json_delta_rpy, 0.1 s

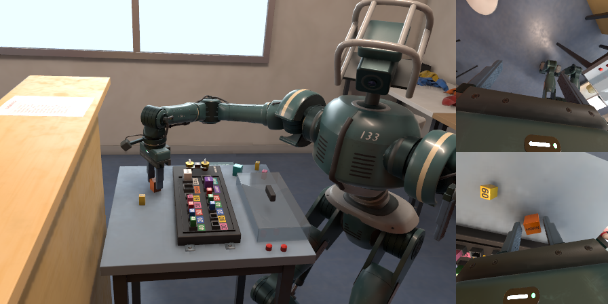R 458 -417 31, 0 0 -100, -8 -100 0, 43. L 392 408 261, 0 0 -100, 0 -100 0, 110. Base. Camera 1020 497 620, -62 -66 -41, -75 66 6

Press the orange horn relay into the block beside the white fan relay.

{"right": {"position": {"x": 0.0, "y": 0.1, "z": -0.3}, "grip": 0.03}}
